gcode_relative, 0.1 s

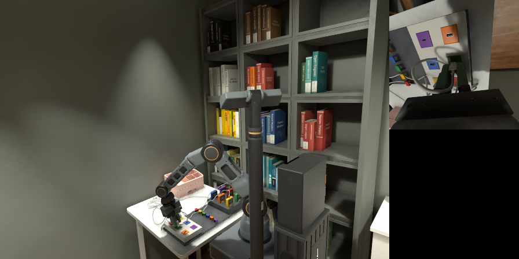R 392 225 80, -21 -17 -96, 0 98 -17, 15. Base. Camera -495 832 762, 74 -65 -18, -67 -74 -6

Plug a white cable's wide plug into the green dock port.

G91 G1 X0.0 Y0.1 Z-2.6 A0.0 B0.0 C0.0 S5.5
